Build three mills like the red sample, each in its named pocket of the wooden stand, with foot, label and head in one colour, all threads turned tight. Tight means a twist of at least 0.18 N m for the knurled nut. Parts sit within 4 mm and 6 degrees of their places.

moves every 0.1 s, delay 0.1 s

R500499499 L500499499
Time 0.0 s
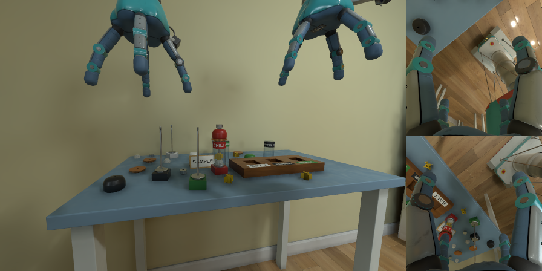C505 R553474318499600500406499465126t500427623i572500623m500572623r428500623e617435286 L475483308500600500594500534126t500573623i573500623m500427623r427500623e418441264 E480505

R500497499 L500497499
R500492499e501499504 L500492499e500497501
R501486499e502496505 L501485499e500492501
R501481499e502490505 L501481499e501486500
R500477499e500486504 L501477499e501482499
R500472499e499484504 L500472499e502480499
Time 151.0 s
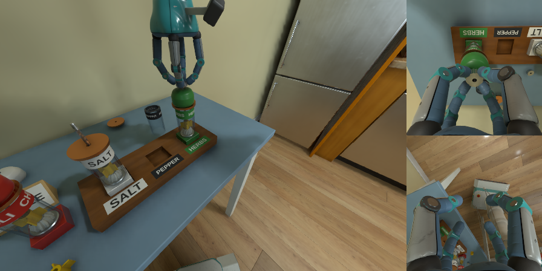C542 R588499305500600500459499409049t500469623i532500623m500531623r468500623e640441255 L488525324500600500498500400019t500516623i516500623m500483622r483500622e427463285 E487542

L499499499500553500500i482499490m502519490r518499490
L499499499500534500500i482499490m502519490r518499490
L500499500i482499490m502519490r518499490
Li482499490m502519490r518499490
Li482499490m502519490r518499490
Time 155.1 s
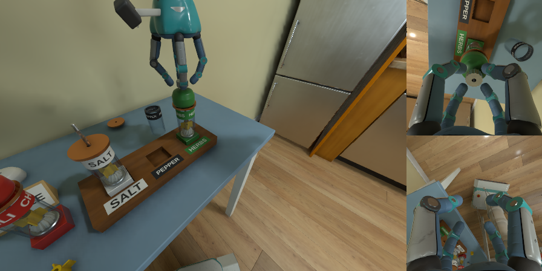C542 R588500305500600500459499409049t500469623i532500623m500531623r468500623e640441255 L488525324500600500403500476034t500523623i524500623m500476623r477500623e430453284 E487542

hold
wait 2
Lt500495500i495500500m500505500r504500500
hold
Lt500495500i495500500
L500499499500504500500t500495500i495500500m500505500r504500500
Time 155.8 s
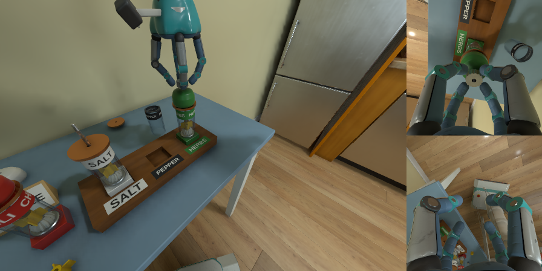C542 R588500305500600499459499409049t500469623i532500623m500531623r468500623e640441255 L488525324500600500403500476026t500519623i520500623m500480623r479500623e430453284 E487542

L500499499500523500500t500496500i495500500m500505500r504500500
L500499499500543500500m500501500r504500500
L500499499500553500500t500497498i495500497m500505497r504500498
L500499499500556500500t500491495i487500493m500514493r512500494
L500499499500556500500t500487493i481500489m500520489r519500490
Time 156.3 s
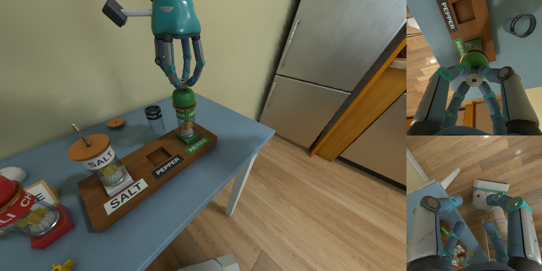C542 R588500305500600499459499409049t500469623i532500623m500531623r468500623e640441255 L488525324500600500408500538022t500517623i517500623m500481623r482500623e429454284 E487542

L500499499500556500500t500486492i481500489m500520489r519500489
L500498499500556500500t500485492i480500488m500522488r520500488
L501498499500556500500i480500488r521500488
L500498499501556500500r520500489
L500498499501556500500
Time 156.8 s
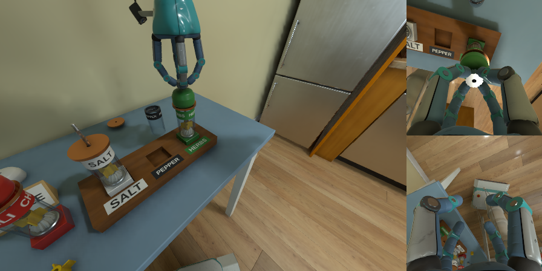C542 R588500305500600499459499409049t500469623i532500623m500531623r468500623e640441255 L488525324500600500486500599019t500515622i516500622m500483622r483500622e429457284 E487542

L500498499500555500500
L500498499500555500500
L500499499500556500500
L500499499500556500500
L500498499500556500500
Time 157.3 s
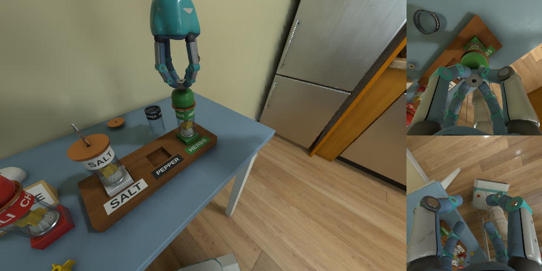C542 R587500305500600499459499409049t500469623i532500623m500531623r468500623e640441255 L488526324500600500577500563019t500515622i516500622m500483622r483500622e428460284 E487542

L500498499500556500500
L500499499500556500500
L500499499500556500500
L500498499500556500500
L500499500500556500500
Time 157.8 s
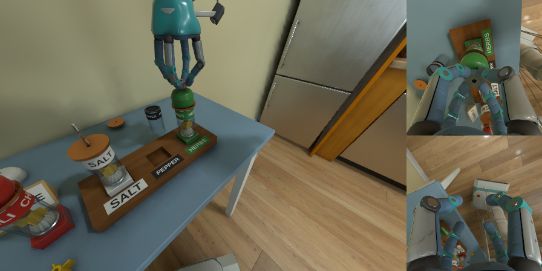C542 R588500305500600499459499409049t500469623i532500623m500531623r468500623e640441255 L488526324500600500594500466019t500515622i516500622m500483622r483500622e428461284 E487542

L500499500500556500500
L500499499500556500500
L500499499500556500500
L500499499500555500500
L500499499500555500500
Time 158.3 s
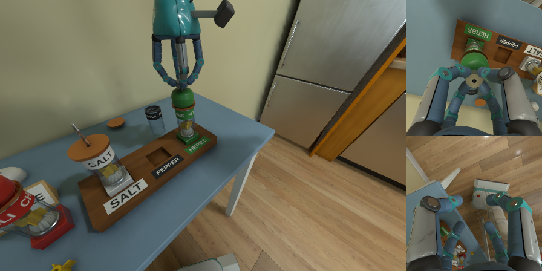C542 R588500305500600499459499409049t500469623i532500623m500531623r468500623e640441255 L488526324500600500518500402019t500515622i516500622m500483622r483500622e427463285 E487542

L500499499500556500500
L500499499500556500500
L499499499500552500500
L500498499500533500500
L500498500500512500500
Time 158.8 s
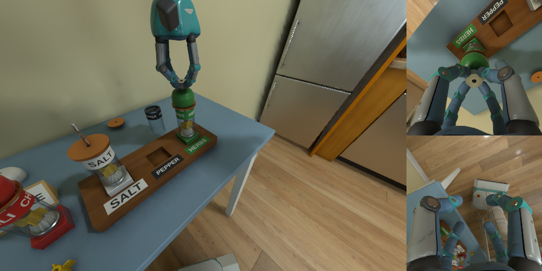C542 R588500305500600499459499409049t500469623i532500623m500531623r468500623e640441255 L488526324500600500430500429019t500515622i516500622m500483622r483500622e427464284 E487542

L500499500500502500500
hold
Lt500489494i485500492m499517492r516500492
Lt500496499i495500498m500506498r506500498
L500498499500501500500t500501500i501500500m500499500r499500500
Lt500502500i502500500m500498500r498500500
L500499499500496500500t500503500i503500500m500497500r497500500
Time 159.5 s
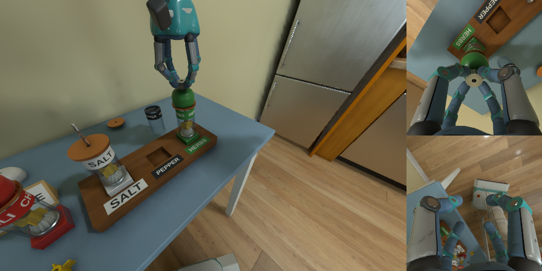C542 R588500305500600500459499409049t500469623i532500623m500531623r468500623e640441255 L488526324500600500426500433022t500517623i517500623m500481623r481500623e427464285 E487542

L500499499500476500500t500504500i504500500m500496500r496500500
L500499499500456500500t500505500i505500500m500496500r496500500
L500498499500447500500t500504500
L500499499500445501500t500503500
L500499500500444501500
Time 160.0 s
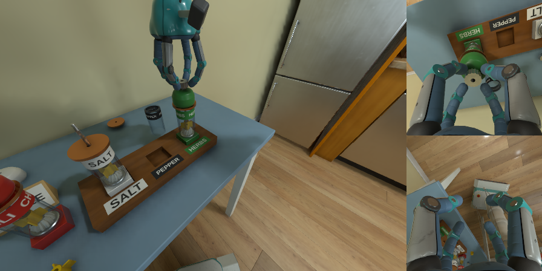C542 R588500305500600499459499409049t500469623i532500623m500531623r468500623e640441255 L488526324500600500480500402033t500522623i523500623m500477623r477500623e427463284 E487542

L500499500500444500500
L500498499500444500500
L500498499500444500500
L500498499500444500500
L500499499500444500500
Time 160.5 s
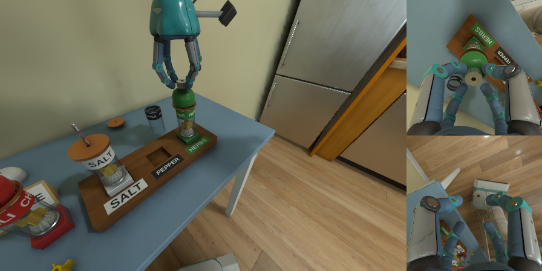C542 R588500305500600499459499409049t500469623i532500623m500531623r468500623e640441255 L488526324500600500575500433034t500524623i523500623m500476623r477500623e428462284 E487542

L500499499500444500500
L500499499500445500500
L500499500500445500500
L500499500500444501500
L500498499500444501500
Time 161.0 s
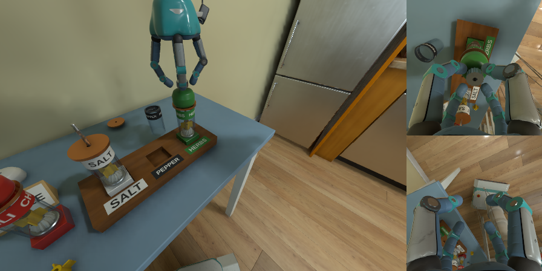C542 R588500305500600499459499409049t500469623i532500623m500531623r468500623e640441255 L488526324500600500595500530034t500524623i523500623m500476623r477500623e427461284 E487542

L501498499500444500500
L501498499500444500500
L500499499500444500500
L500499499500445500500
L500499499500445500500e502493500
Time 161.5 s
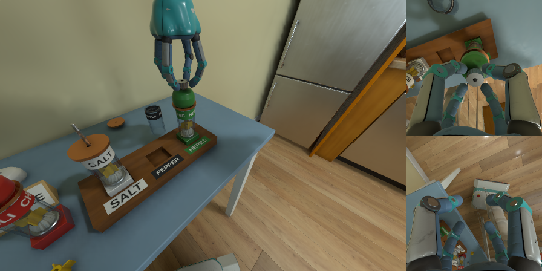C542 R588500305500600499459499409049t500469623i532500623m500531623r468500623e640441255 L488526324500600500533500594034t500524623i523500623m500476623r477500623e428460284 E487542

L500498499500444500500
L500498500500444501500
L500499499500444501500
L500499499500444500500
L500498499500444500500
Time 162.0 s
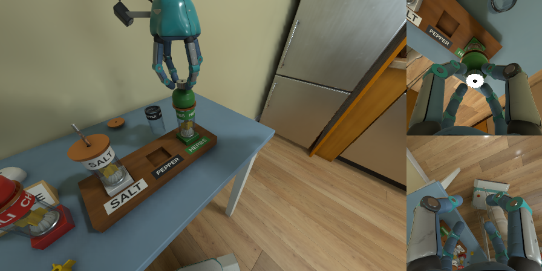C542 R588500305500600499459499409049t500469623i532500623m500531623r468500623e640441255 L488526324500600500428500570034t500524623i523500623m500476623r477500623e429456284 E487542

L500498499500444500500
L501499500500444500500
L501499500500448500500
L500499499500468500500
L500498499500488500500
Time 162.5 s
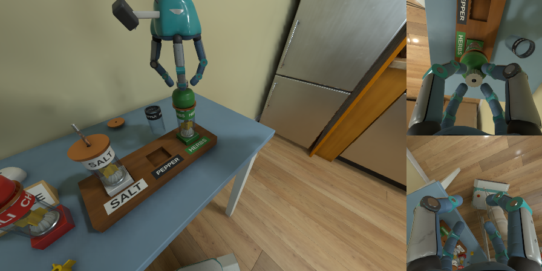C542 R588500305500600499459499409049t500469623i532500623m500531623r468500623e640441255 L488526324500600500402500480034t500524623i523500623m500476623r477500623e430454284 E487542

hold
L500499499
Lt500496500i497500500m500504500r503500500
Lt500495500i496500500m500505500
L500499499500501500500i496500500m500505500r504500500
Lt500495500i496500500m500505500r504500500
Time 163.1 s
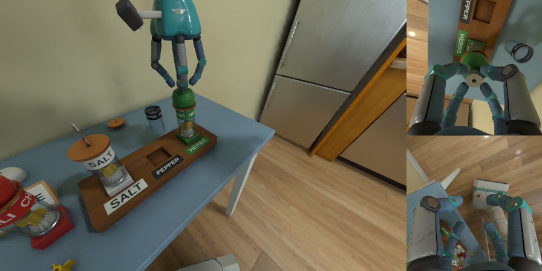C542 R588500305500600499459499409049t500469623i532500623m500531623r468500623e640441255 L488526324500600500403500476029t500521623i522500623m500478623r478500623e430453284 E487542

L500498499500504500500t500495500i496500500m500505500r504500500
L500498499500522500500i496500500m500500499r504500500
L500499499500543500500t500499500i499500500m500503499r501500500
L500499500500553500500t500494497i491500496m500512495r509500496
L500499500500556500500t500488493i484500491m500520490r517500491
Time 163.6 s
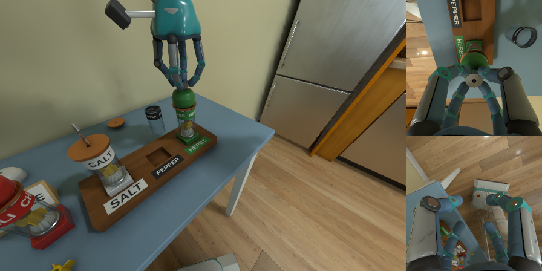C542 R588500305500600499459499409049t500469623i532500623m500531623r468500623e640441255 L488526324500600500402500518023t500517624i518500623m500481623r481500623e430454284 E487542

L500499499500556500500t500486492i481500489m500522488r520500489
L500499499500556500500t500487493i483500491m500521489r518500490
L500498499500556499500t500491495i488500494m500516492r513500493
L501498499500556499500r514500493
L500498499501556500500t500490495i487500494
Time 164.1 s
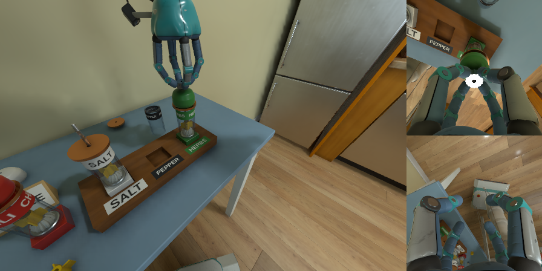C542 R588500305500600499459499409049t500469623i532500623m500531623r468500623e640441255 L488526324500600500456500590020t500515623i516500622m500482623r483500622e429457284 E487542

L500498499501556500500
L500498499500556500500
L500499499500555500500
L500499499500555500500
L500498499500556500500
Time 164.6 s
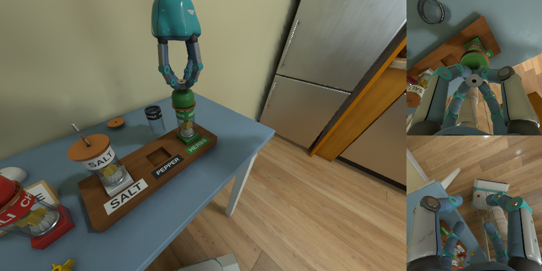C542 R588500305500600499459499409049t500469623i532500623m500531623r468500623e640441255 L488526324500600500563500578020t500516623i516500622m500483623r483500622e428460284 E487542

L500499499500556500500
L500499499500556499500
L500499499500556499500
L500499499500556500500
L500499499500556500500
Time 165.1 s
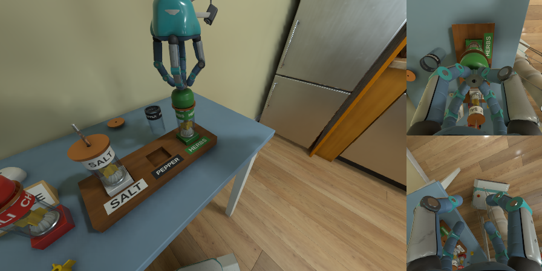C542 R587500305500600499459499409049t500469623i532500623m500531623r468500623e640441255 L488526324500600500599500486020t500516623i516500622m500483623r483500622e428462284 E487542

L500499499500556500500
L499499499500556500500
L500499499500556500500
L500499500500556500500
L500499500500556500500
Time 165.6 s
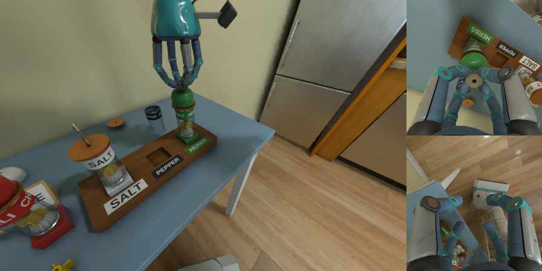C542 R588500305500600500459499409049t500469623i532500623m500531623r468500623e640441255 L488526324500600500538500408020t500516623i516500622m500483623r483500622e428463285 E487542

L500499499500556500500
L500499499500556500500
L500499499500556500500
L500499499500552500500
L500499499500533500500
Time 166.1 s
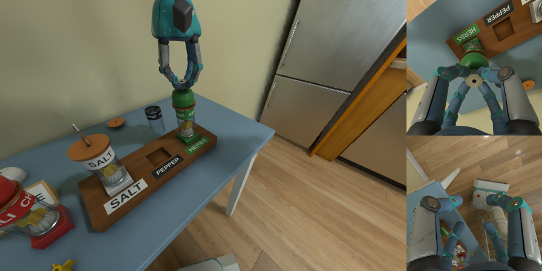C542 R588500305500600499459499409049t500469623i532500623m500531623r468500623e640441255 L488526324500600500441500420020t500516623i516500622m500482623r483500622e428464285 E487542

hold
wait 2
L499499499500500500500t500495498i493500497m500509497r507500497
Lt500501500i499500500m500501500r501500500
Lt500502500i501500500m500499500r499500500
L500499500500496500500t500503500i503500500m500497500r497500500
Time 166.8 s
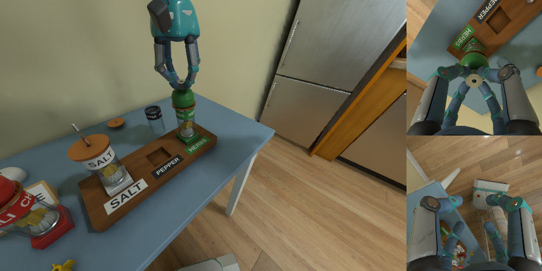C542 R588500305500600500459499409049t500469623i532500623m500531623r468500623e639441255 L488526324500600500426500432021t500516623i517500623m500482623r482500622e427464285 E487542

L500499500500477500500t500503500i504500500m500496500r496500500
L500499499500456500500t500505500i505500500m500496500r495500500
L500498499500447500500i505500500r497500500
L500498499500445500500t500503500i503500500
L500499499500444500500
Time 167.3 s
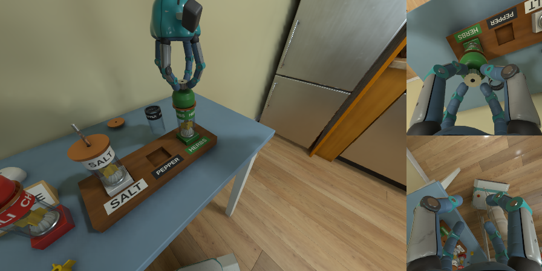C542 R588500305500600499459499409049t500469623i532500623m500531623r468500623e640441255 L488526324500600500471500404031t500522623i522500623m500477624r477500623e427464284 E487542

L501499499500444500500t500501500
L501498500500444500500
L500498500500444500500
L500499499500445500500
L500499499500445500500
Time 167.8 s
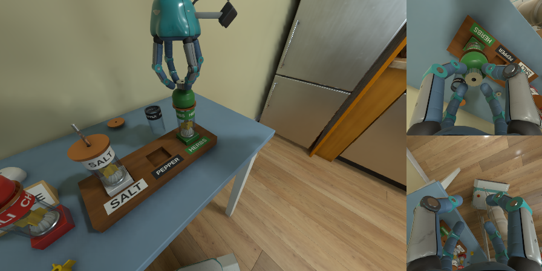C542 R588500305500600499459499409049t500469623i532500623m500531623r468500623e640441255 L488526324500600500567500426034t500523623i523500623m500477624r477500623e427463284 E487542

L500498499500444500500
L500498499500444500500
L500499499500444500500
L500499499500444501500
L500499499500444501500
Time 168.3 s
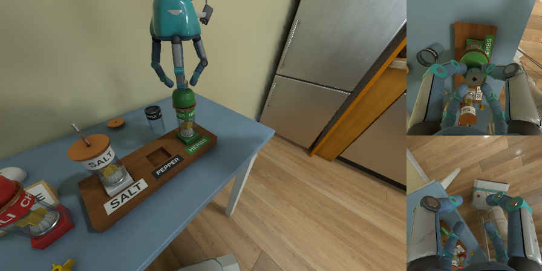C542 R588500305500600499459499409049t500469623i532500623m500531623r468500623e640441255 L488526324500600500598500520034t500524623i523500623m500477624r477500623e427462284 E487542

L501499499500444500500
L500498500500444500500
L500498500500445500500
L500499499500445500500e500493499
L500499499500444500500
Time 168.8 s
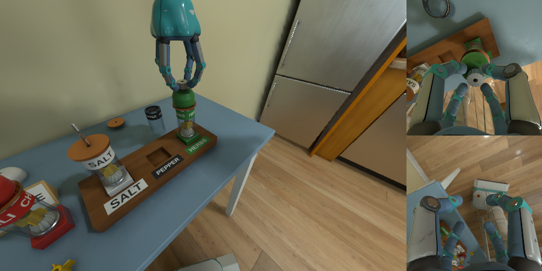C542 R588500305500600499459499409049t500469623i532500623m500531623r468500623e640441255 L488526324500600500533500594034t500524623i523500623m500477624r477500623e428460284 E487542

L500498499500444500500
L501498499500444500500
L500499499500444500500
L500499499500444500500
L500498500500444500500
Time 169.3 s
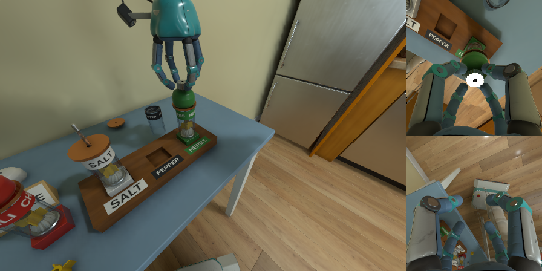C542 R588500305500600499459499409049t500469623i532500623m500531623r468500623e640441255 L488526324500600500436500577034t500524623i523500623m500477624r477500623e429457284 E487542

L500498499500445500500
L500499499499445500500
L500499499499448500500
L501499499500467500500
L500499499500488500500
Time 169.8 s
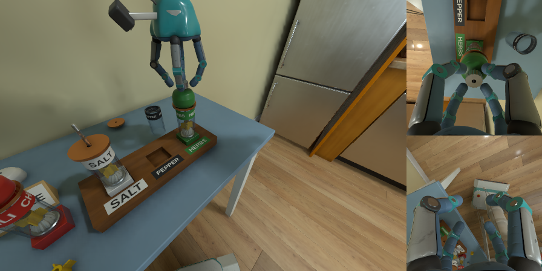C542 R588500305500600499459499409049t500469623i532500623m500531623r468500623e640441255 L488526324500600500401500486034t500524623i523500623m500477624r477500623e430455284 E487542

L500498499500498500500
L500498500
Lt500496500i497500500m500505499r503500500
Li496500500m500506499
Lt500496500r504500500
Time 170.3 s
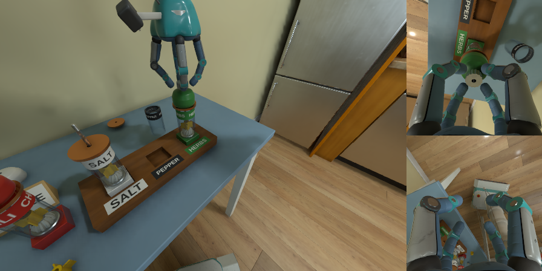C542 R588500305500600499459499409049t500469623i532500623m500531623r468500623e640441255 L488526324500600500403500476033t500523623i523500623m500477623r477500623e430454284 E487542

Lt500495500i496500500m500505500r504500500
L500499499500504500500i496500500m500499500r504500500
L500499499500523500500t500496500i496500500m500499500r504500500
L500499499500543500500t500499500i499500500m500503499r501500500
L500499499501553500500t500494497i491500496m500513495r509500496
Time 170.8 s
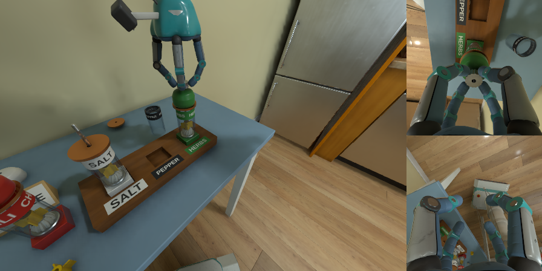C542 R587500305500600499459499409049t500469623i532500623m500531623r468500623e640441255 L488526324500600500400500498024t500517623i518500623m500480623r481500623e430455284 E487542

L500499499501556500500t500489494i483500491m500522490r518500491
L500499499500556500500t500485491i479500488m500524486r522500487
L500499499500556500500t500490495i487500493m500517492r515500492
L500499499500556500500t500491495
L500499499500556500500
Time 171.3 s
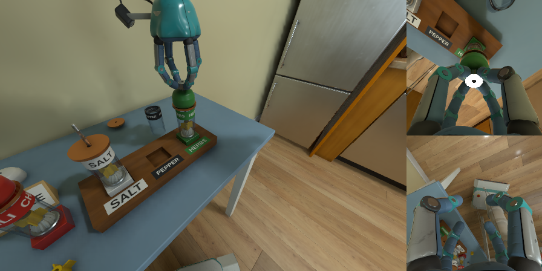C542 R588500305500600499459499409049t500469623i532500623m500531623r468500623e640441255 L488526324500600500447500585020t500516622i516500622m500482623r483500622e429457284 E487542

L500499499500556500500
L500499499500556500500
L500499499501556500500
L500499499501555500500
L500499499500555500500
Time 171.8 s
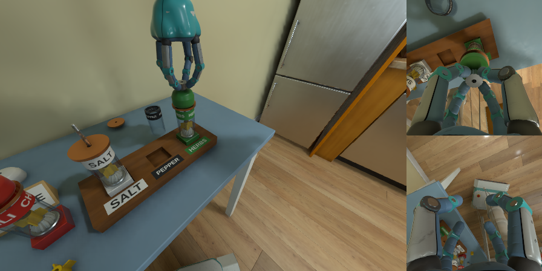C542 R588500305500600499459499409049t500469623i532500623m500531623r468500623e640441255 L488526324500600500546500589020t500516622i516500622m500483623r483500622e428460284 E487542

L500499499500556500500
L500499499500556500500
L500499499500556500500
L500499499500556500500
L500499500500556500500
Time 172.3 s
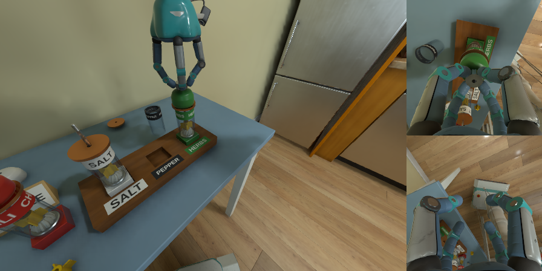C542 R588500305500600499459499409049t500469623i532500623m500531623r468500623e640441255 L488526324500600500600500507020t500516622i516500622m500482623r483500622e428461284 E487542

L500499500500556500500
L500499499500556500500
L500499499500556500500
L500499499500556500500
L500499499500555500500
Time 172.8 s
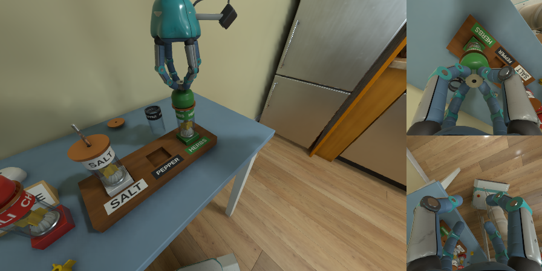C542 R588500305500600499459499409049t500469623i532500623m500531623r468500623e640441255 L488526324500600500565500424020t500516622i516500622m500483623r483500622e428463285 E487542

L500499499500555500500i487499494r515499493
L499499500500556500500i487499494r515499493
L499499500500556500500i487499494r515499493
L500499499500556500500i487499494r515499493
L500499499500552500500i487499494r515499493
